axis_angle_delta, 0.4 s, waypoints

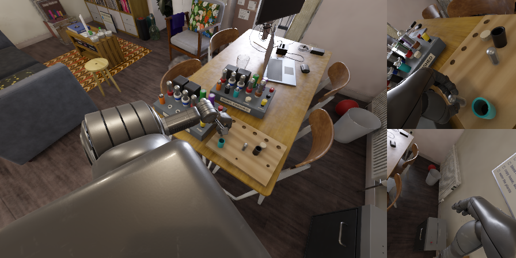R 554 -228 1335, 0 0 -100, 100 0 0, 96, tips 15 -12 123, 21 106 124, 4 106 125, -13 107 122, -28 104 102. L 392 364 805, 0 0 -100, -100 0 0, 11, tips 16 -34 123, 24 -60 125, 7 -60 125, -10 -40 63, -21 -40 56. Base. Head 58 54. Camera 32 62 1452, 31 49 -81, 85 -53 0

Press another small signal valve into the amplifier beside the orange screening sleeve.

right position: 0.0 0.0 0.0
left position: -0.3 0.6 6.6; rotation: -0.15 0.99 0.06 0.1; gripper: 0.0; thumb: 0.3 -2.8 -1.2; index: -0.3 1.6 -0.6; middle: -0.1 1.6 -0.8; ring: 0.0 0.0 -0.4; little: 0.1 -0.1 -0.3
base: 0.0 0.0 0.0
